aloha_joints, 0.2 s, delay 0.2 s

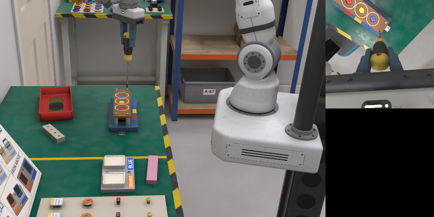R joints 14 13 113 0 53 109, 496 -112 238, 1 0 -100, 83 -55 0, 31. Torso joints 500. Base. Camera 135 1241 691, 15 -88 -45, -98 -19 4
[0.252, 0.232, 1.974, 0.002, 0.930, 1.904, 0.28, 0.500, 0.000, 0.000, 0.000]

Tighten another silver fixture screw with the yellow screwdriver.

[0.249, 0.238, 1.965, -0.003, 0.932, 0.967, 0.00, 0.500, 0.000, 0.000, 0.000]
